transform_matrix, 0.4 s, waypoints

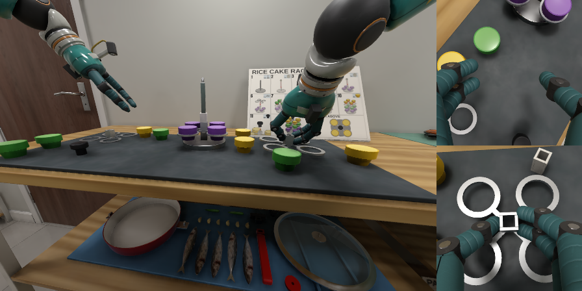R 542 -236 49, 61 -16 -77, -25 -97 0, 16, tips 0 -17 145, 12 16 146, -12 15 147. L 633 198 127, 14 -55 -82, -96 -29 3, 69, tips 0 44 146, 12 -43 147, -12 -42 146. Camera 193 -10 141, 95 -10 -30, -11 -99 0
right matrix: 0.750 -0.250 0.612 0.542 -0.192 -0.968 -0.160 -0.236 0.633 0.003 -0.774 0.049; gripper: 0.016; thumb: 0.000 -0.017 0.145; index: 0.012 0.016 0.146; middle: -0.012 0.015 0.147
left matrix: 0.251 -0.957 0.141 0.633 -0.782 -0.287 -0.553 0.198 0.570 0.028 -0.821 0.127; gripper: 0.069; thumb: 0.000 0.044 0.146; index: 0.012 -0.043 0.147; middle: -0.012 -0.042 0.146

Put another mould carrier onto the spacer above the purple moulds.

right matrix: 0.761 -0.210 0.613 0.539 -0.161 -0.978 -0.134 -0.189 0.628 0.003 -0.778 0.123; gripper: 0.001; thumb: 0.000 -0.008 0.142; index: 0.012 0.010 0.144; middle: -0.012 0.009 0.144
left matrix: 0.381 -0.901 0.209 0.636 -0.763 -0.434 -0.480 0.294 0.523 0.024 -0.852 0.128; gripper: 0.070; thumb: 0.000 0.045 0.146
